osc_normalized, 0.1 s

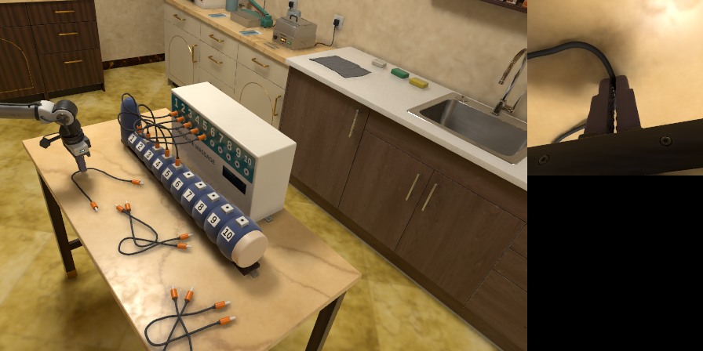R 583 217 829, 9 1 -100, -6 100 1, 5. Base. Camera 281 -960 1687, 58 56 -59, 75 -64 13

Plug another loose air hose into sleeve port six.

[0.000, -0.001, -0.020, 0.000, 0.000, 0.000, 1.00, 0.000, 0.000, 0.000]
